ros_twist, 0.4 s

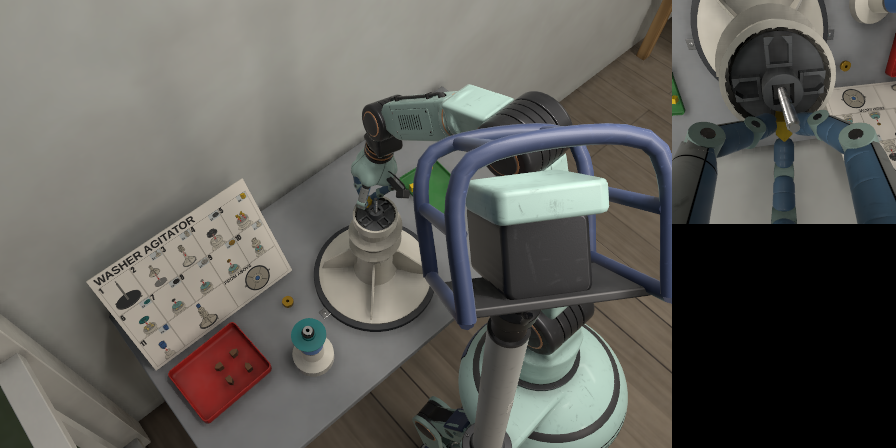R 424 6 314, 8 15 -99, 59 79 16, 13, tips 0 -15 145, 13 7 146, -12 7 145. Base. Camera -125 540 1463, 41 -33 -85, -69 -73 -5

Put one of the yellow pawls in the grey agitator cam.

twist: {linear: {x: -0.004, y: -0.003, z: -0.005}, angular: {x: 0.00, y: 0.00, z: 0.00}}
gripper: {position: 0.000}
thumb: {thumb_x: 0.000, thumb_y: 0.000, thumb_z: 0.000}
index: {index_x: 0.000, index_y: 0.000, index_z: 0.000}
middle: {middle_x: 0.000, middle_y: 0.000, middle_z: 0.000}
cmd_vel: {linear: {x: 0.000, y: 0.000}, angular: {z: 0.000}}
